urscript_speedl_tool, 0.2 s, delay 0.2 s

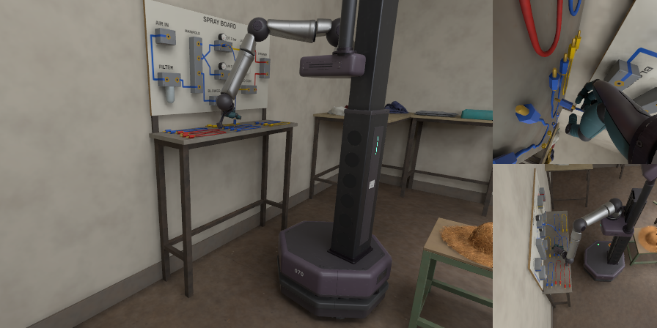R -50 162 1576, 64 39 66, -71 -2 71, 12, tips 17 27 107, 17 66 108, 6 43 74, -10 40 66, -21 39 59. Base. Camera 996, 0 25 97, 100 -2 0

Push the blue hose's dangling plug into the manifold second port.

speedl(in_tool([0.000, 0.000, 0.000, 0.00, 0.00, 0.00]), a=5)
rq_move(226)
set_thumb([0.000, 0.010, 0.000])
set_index([-0.002, -0.015, 0.000])
set_middle([0.000, 0.000, 0.000])
set_ring([0.000, 0.000, 0.000])
set_little([0.000, 0.000, 0.000])
set_base([0.000, 0.000, 0.00])
